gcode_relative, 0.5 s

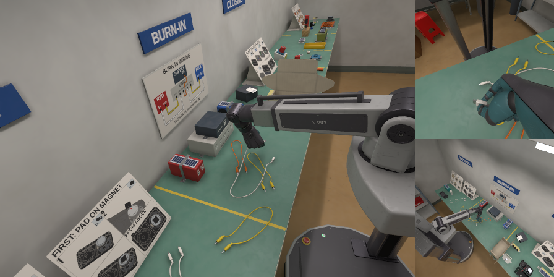R 450 -276 86, -14 -67 -73, -51 68 -53, 0, tips 17 43 121, 16 63 122, 7 33 71, -8 29 64, -17 31 57. Base. Camera 374 633 785, 29 -76 -58, -96 -25 -15

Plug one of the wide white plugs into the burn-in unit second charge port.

G91 G1 X13.7 Y-17.9 Z0.3 A-0.1 B-16.3 C-29.7 S0.0
M100 (thumb) 1.1 3.5 -1.1
M100 (index) 0.3 -4.6 -1.6
